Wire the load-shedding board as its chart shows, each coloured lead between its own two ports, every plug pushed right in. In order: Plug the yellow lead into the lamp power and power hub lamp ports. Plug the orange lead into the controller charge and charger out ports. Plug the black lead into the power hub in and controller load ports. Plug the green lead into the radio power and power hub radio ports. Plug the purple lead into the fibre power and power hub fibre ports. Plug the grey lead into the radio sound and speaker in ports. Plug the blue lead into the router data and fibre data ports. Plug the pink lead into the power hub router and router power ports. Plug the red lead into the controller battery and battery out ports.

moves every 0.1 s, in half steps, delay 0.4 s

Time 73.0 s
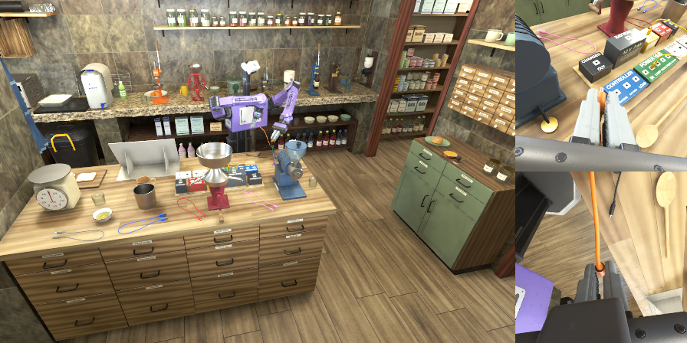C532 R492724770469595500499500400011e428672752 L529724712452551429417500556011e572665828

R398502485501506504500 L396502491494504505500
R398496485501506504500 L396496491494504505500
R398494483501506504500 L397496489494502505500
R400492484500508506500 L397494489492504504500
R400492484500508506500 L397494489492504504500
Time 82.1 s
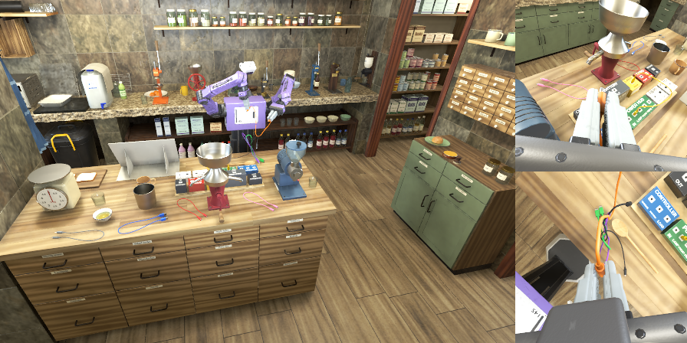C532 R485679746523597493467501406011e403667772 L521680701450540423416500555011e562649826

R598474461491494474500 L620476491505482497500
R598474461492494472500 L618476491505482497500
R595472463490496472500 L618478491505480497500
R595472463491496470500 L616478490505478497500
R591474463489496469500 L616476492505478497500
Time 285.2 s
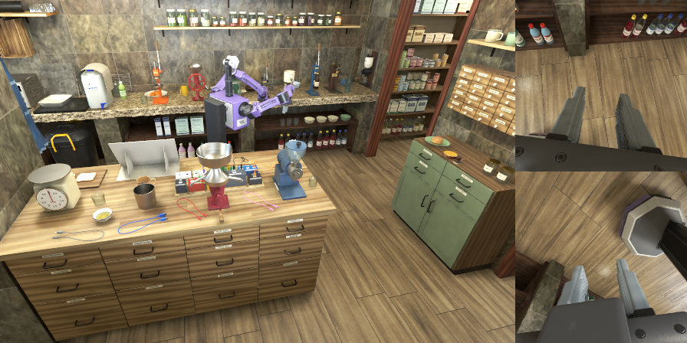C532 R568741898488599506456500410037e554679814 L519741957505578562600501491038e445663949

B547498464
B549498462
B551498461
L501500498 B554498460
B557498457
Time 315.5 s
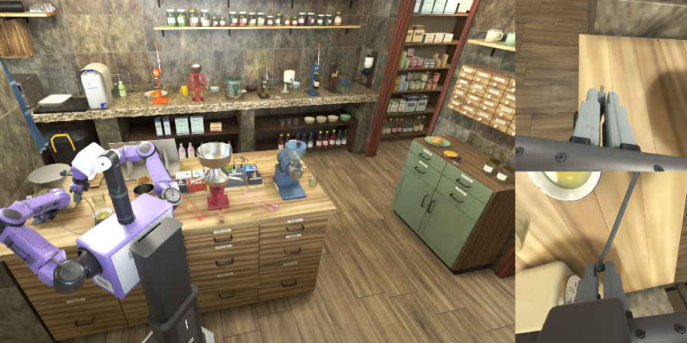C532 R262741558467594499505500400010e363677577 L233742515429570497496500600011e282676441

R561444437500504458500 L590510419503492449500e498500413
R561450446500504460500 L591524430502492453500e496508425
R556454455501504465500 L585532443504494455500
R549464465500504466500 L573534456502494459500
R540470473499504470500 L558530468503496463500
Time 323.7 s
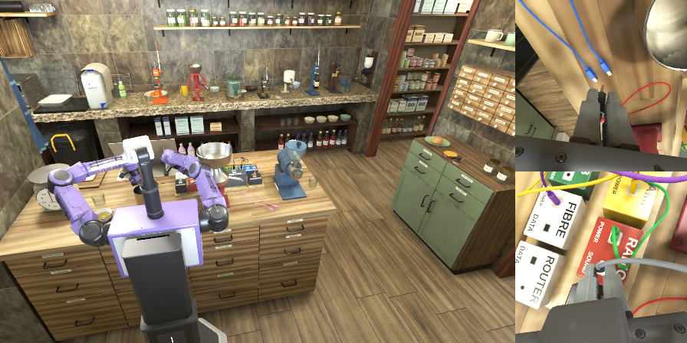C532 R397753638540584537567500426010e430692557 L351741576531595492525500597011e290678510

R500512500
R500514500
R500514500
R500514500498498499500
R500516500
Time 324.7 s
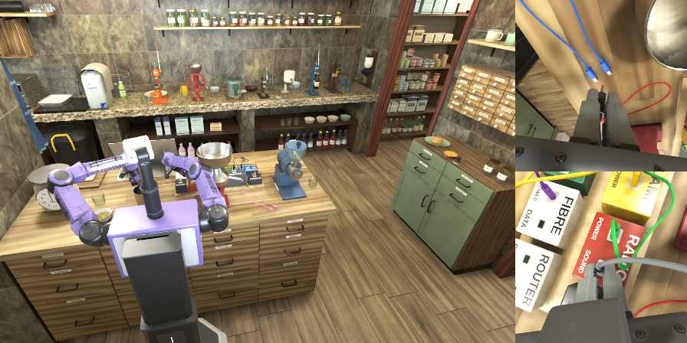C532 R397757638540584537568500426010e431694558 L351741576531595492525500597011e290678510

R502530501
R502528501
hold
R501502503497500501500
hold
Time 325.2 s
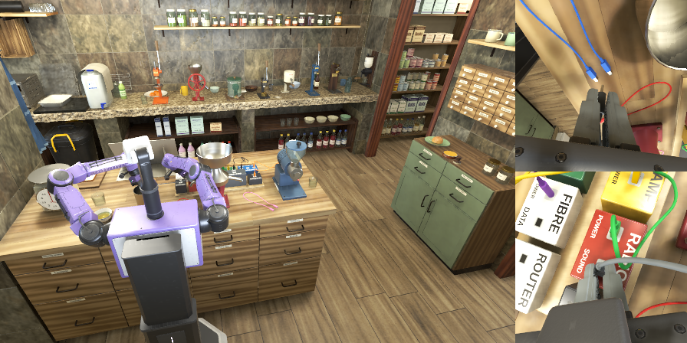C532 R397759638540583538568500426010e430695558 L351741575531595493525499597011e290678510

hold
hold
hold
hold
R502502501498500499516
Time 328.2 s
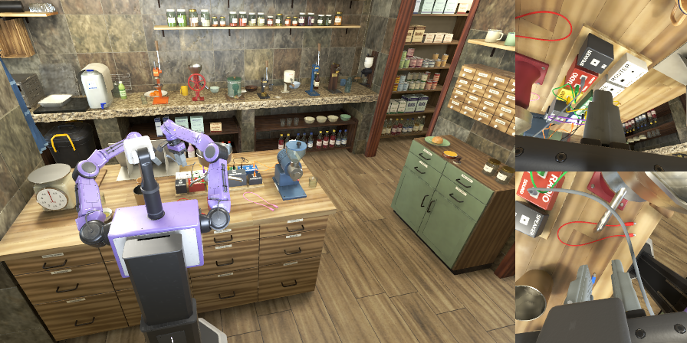C532 R399706595518598500578486440026e453659543 L358720621538586533445493583000e311675523

hold
hold
hold
hold
hold
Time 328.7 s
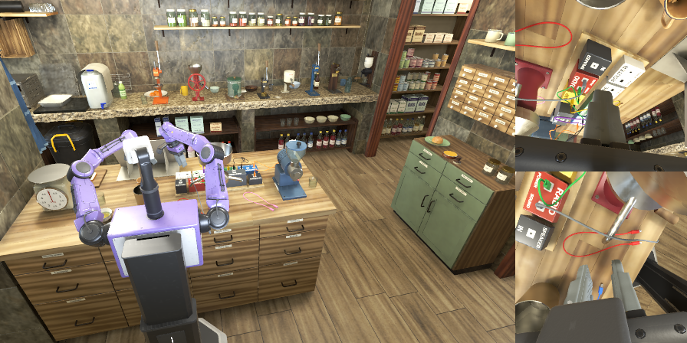C532 R399710601523597503575484436026e449661544 L353716618538587532449491586000e307673520

hold
hold
hold
hold
hold
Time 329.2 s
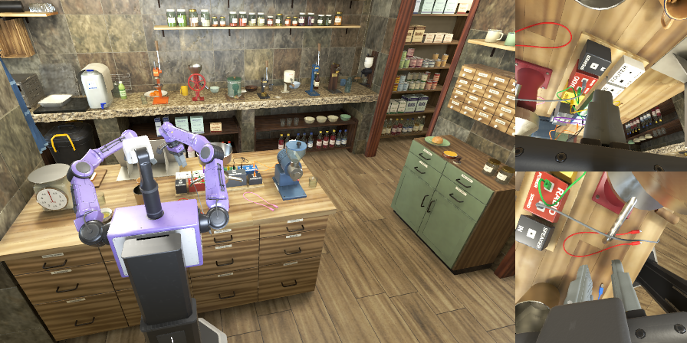C532 R398710601523597503575484436026e449661544 L352716618538587532449491586000e308673521

R498476485501502511500 L500506473493494502538
R497448468502504521500 L499512443486486506500
R490414451503506530500 L498520407479478506500
R483394440503508532500 L495526381477476507500
R476386442500508527500 L494528372481476509500e463456424
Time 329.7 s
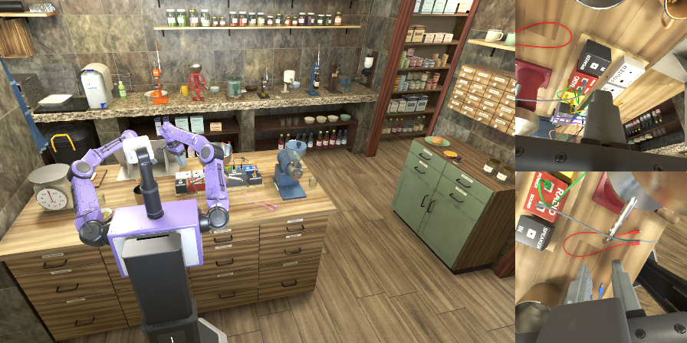C532 R398710601523597503575484436026e449661544 L353716618538587532449491586000e308673521

R471390451493508521500 L493530376482478511500
R467404465488506517500 L493528395486478512500
R469424478485506514500 L495524417486480510500
R478452489488504511500 L498516445489486507500
R489476495
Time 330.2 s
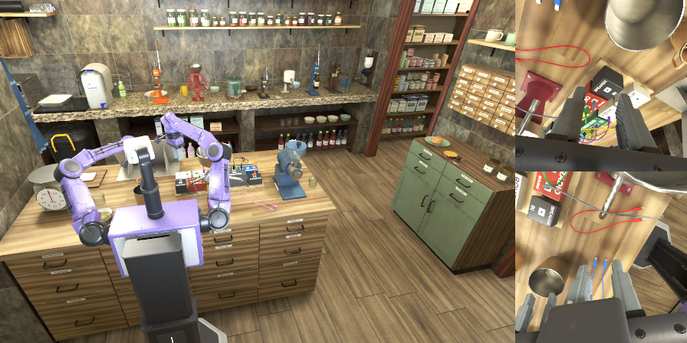C532 R395692591504600504573500432026e457656540 L352721598530592526438498578038e302665510

L499502489497498503500
hold
hold
hold
R500500500 B499500497
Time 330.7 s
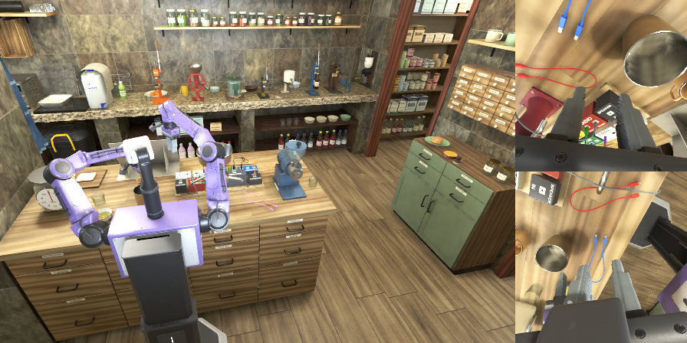C532 R391680587496600497571501430026e452655537 L352724585522595522430500571038e301659500

B496500489
L503500499 B492500478
R505498497 L505498497 B487500467
R508498496 B483501456
B479501447
L505498497 B476501440
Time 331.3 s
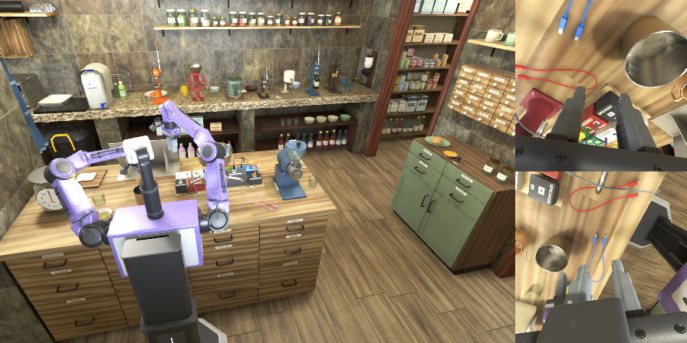C532 R392680587496600497570500429026e452655536 L353725585522595522431500572038e301659500

B473501434
B471502428
R501498498 B470502424
B470502423
B470502423
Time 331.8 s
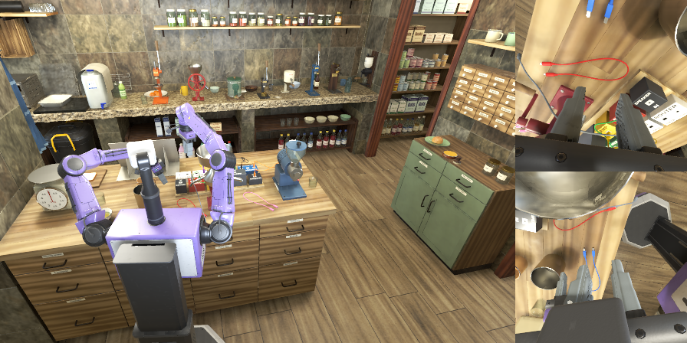C532 R413680579496600497558500419026e466655516 L374724583525595518443500582038e311659508

B471502424
B472502429
B474502435
B477501442
B481501451
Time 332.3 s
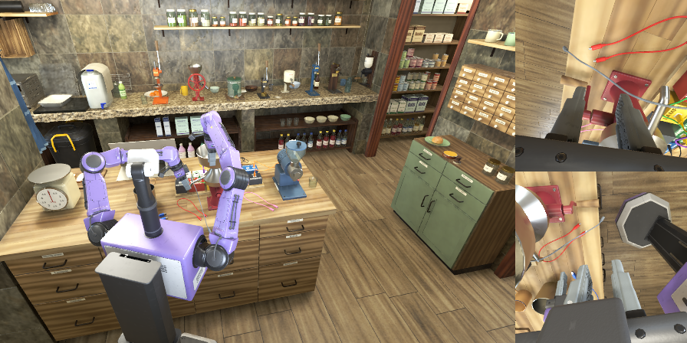C532 R449680552495600499531501405026e479655479 L413724568529595510471499596038e329659516

R497502503 B485501460
B489501470
L499502504 B494501482
R499500504
R496500505 L496500505
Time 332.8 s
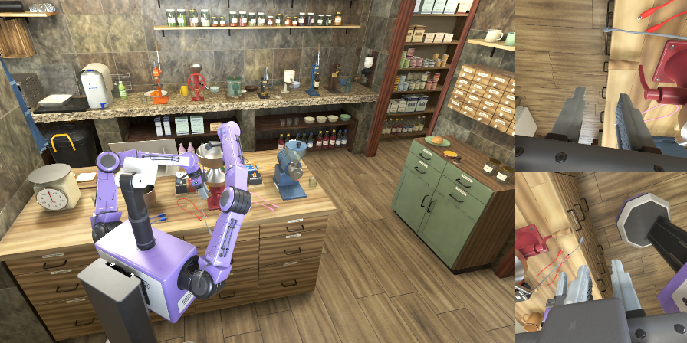C532 R469679525495600500508501400026e482655447 L438724549530595503494499600038e344659518

hold
L497500501
hold
hold
hold
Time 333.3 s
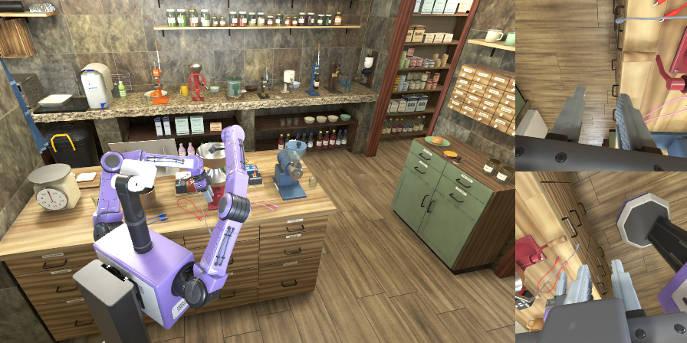C532 R473680518495600501502501400026e482655440 L443724544531595501499499600038e348659518

hold
L487496494500484500500
L474490483500468500500
L456482467500454500500
L441476454500444500500e448464440
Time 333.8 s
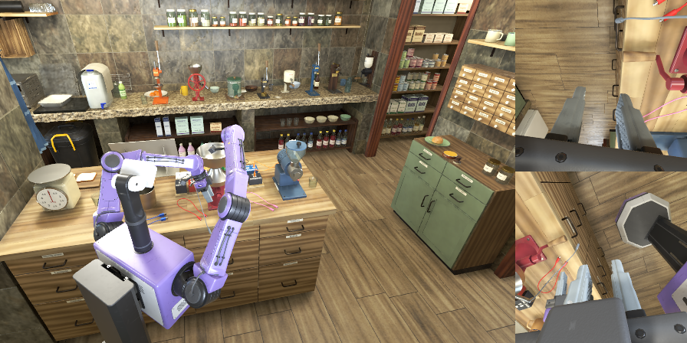C532 R473680518495600500502501400026e481655440 L443724544531595501499499600038e348659518

L431474447498438499500e436472442
L427474444497436501500e432482449
L429476444497432501500e437488453
L436480444499430502500e444500470
L448486446499426502500e459506485
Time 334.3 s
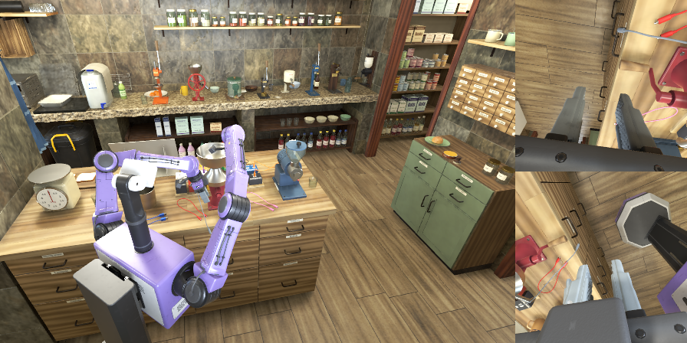C532 R473680518495600500502500400026e481655440 L438722540530595507478499598038e343654511

L460492448499422502500e480506498
L476500457499418502500e506498500
L492508464499416502500e531490501
L514516475499418502500e560486508
L534526485499420502500e583488517
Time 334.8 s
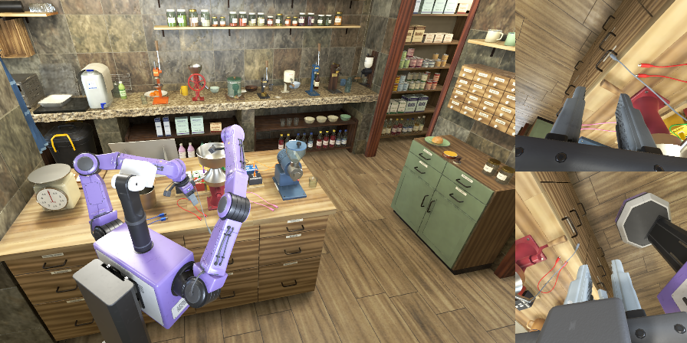C532 R473680518495600500502500400026e481655440 L424718529524595519435500576038e330652503

L551544503500426500500e601496532
L562564517500436500500e609510540
L561588532500450500500e606520544
L554608542500466500500e598528543
L541624549501480498500e584536545
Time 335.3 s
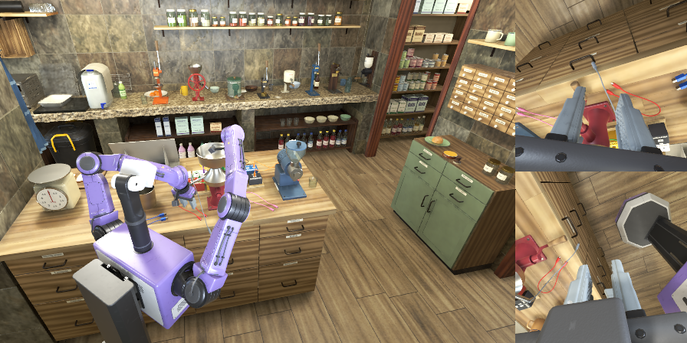C532 R473680518495600500502501400026e481655440 L423719522508595529404500529038e336650504

L532632552e574538540
L522638551e566544537
L515638553e561550540
L507640550e556556543
L503634549e550560543
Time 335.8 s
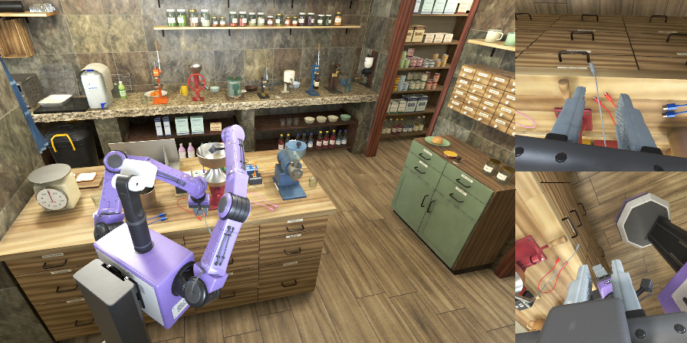C532 R473680518495600500502501400026e481655440 L434734527498596529400499495038e358654512

L500612540e540554533
L499588531e530544526
L499568523e521536519
L498556520e518530516
L498538514e511522512
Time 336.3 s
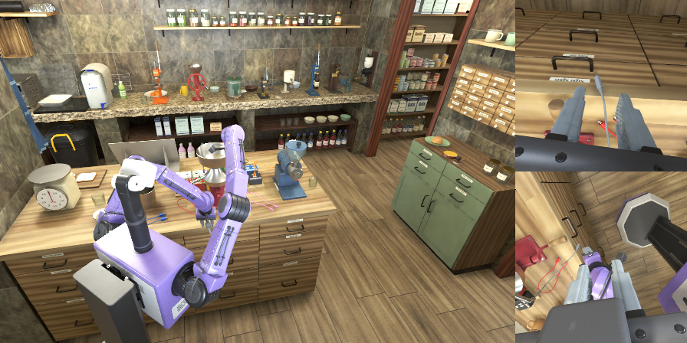C532 R473680518495600500502501400026e481655440 L438765538497596529400499492038e371664520

hold
hold
L500502500
hold
hold
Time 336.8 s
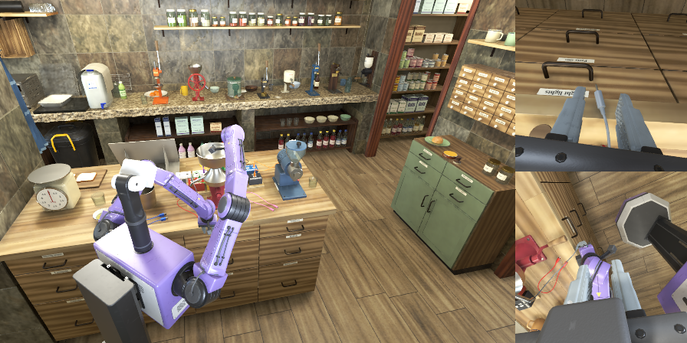C532 R473680518495600500502501400026e481655440 L438780543498596529400500493038e376672524

L500504506492486500488
L500510515484472499500
L500514521478464497500
L500518525476464495500
L500520521483474495500
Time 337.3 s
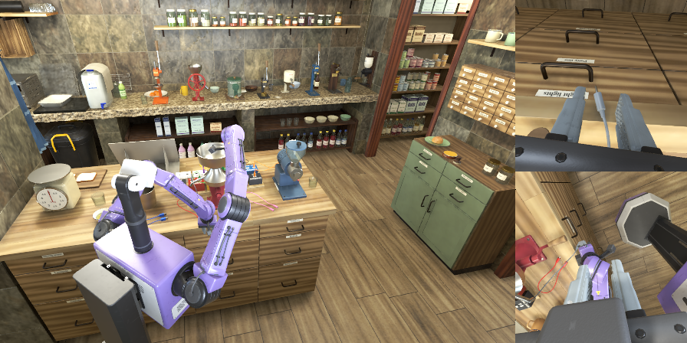C532 R473680518495600500502501400026e481655440 L438781544498595530400500493038e376672525

L498520518490484497500
L498518514
L497516510498498499474
hold
L499506504
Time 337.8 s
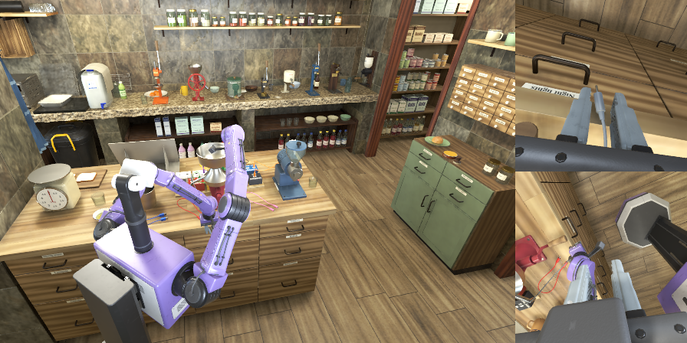C532 R473680519495600500502500400026e481655440 L438784548495599515404500472026e375678529

Le496506505
hold
hold
hold
L500500500500500500516
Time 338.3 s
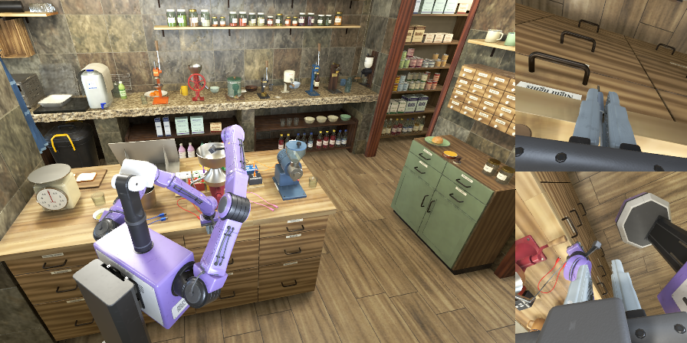C532 R473680518495600500502501400026e481655440 L437786549495599514405500470011e375680530

hold
hold
hold
hold
hold
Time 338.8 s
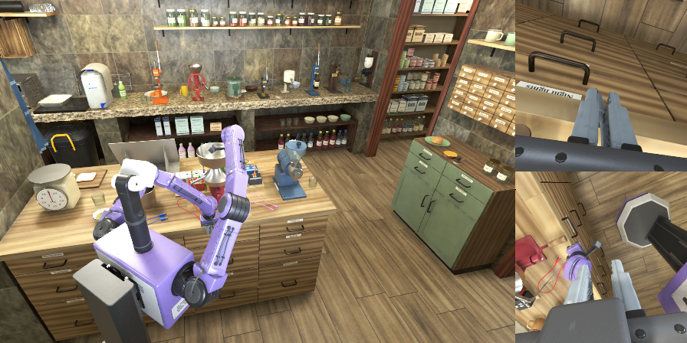C532 R473680518495600500502501400026e481655440 L437787549495599514405500470026e375680530

hold
hold
hold
hold
hold
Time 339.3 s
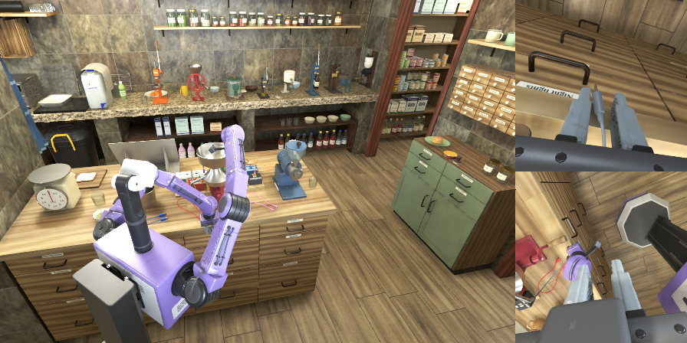C532 R473680518495600500502501400026e481655440 L437787549495599514405500470027e375680530

hold
hold
L500500500501500498500
L502502501504502489500
L501504503507504479500
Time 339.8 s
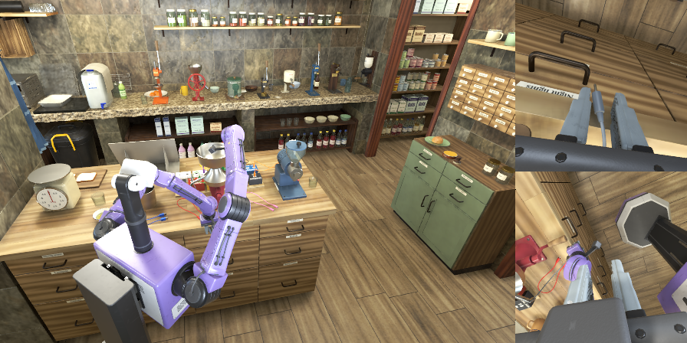C532 R473680518495600500502500400026e481655440 L437787549495599514405500470027e375680530

L501504503511508470500
L501504503513510464500e457482503
L501502503513510460500
L502502501512510462500
L503502499506508473500
hold
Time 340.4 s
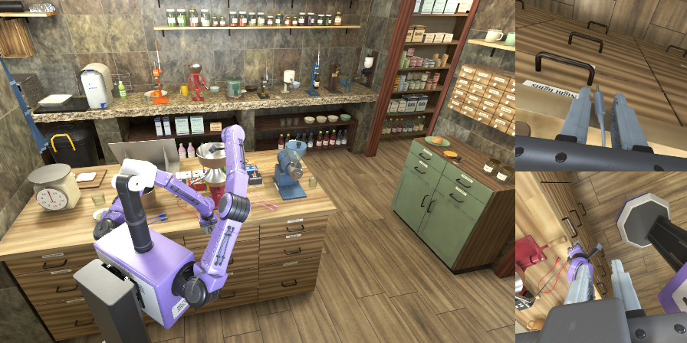C532 R473680518495600500502500400026e481655440 L438787550505598517404510472027e372679531

hold
L501500498501500498473
hold
hold
hold
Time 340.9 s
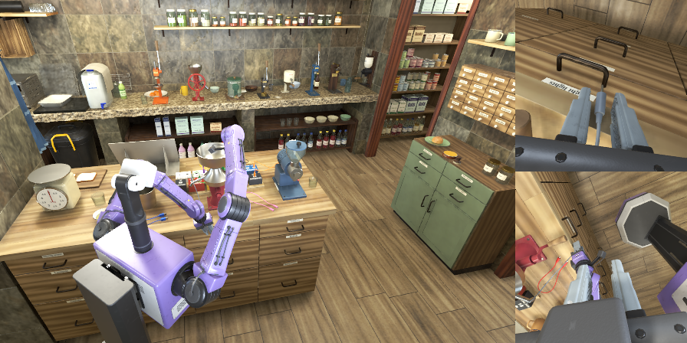C532 R473680518495600500502500400026e482655440 L438788550527593523408532479027e365676531

hold
hold
L500496500499500502500
L500494500499500504500
L498492499498500506500
L498490499498500506500
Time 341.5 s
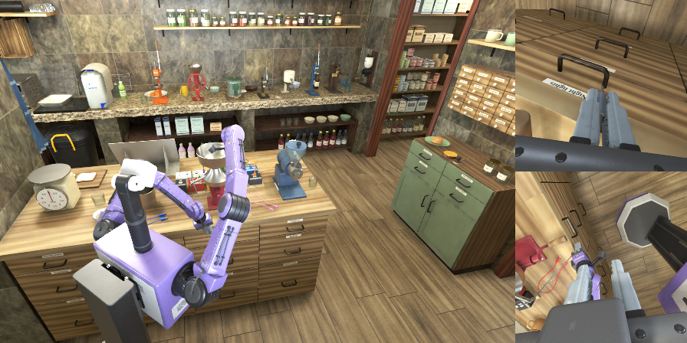C532 R473680518495600500502500400026e482655440 L438788550528593523408533479011e365676531

L498490499500500506500
L500490500500500506500
L500490500500500506500
L498488499498500508500
L496478501496500513500
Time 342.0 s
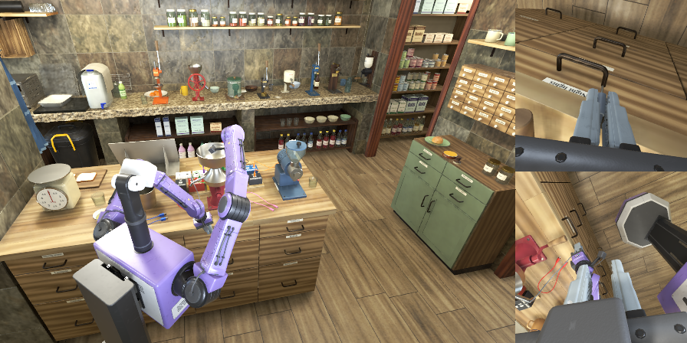C532 R473680518495600500502500400026e481655440 L438786550525594523407530479011e365675531

L494466500495500522500
L491458501494500527500
L487450502492500531500
L471432514494504532500e488484492
L449416530497508530500
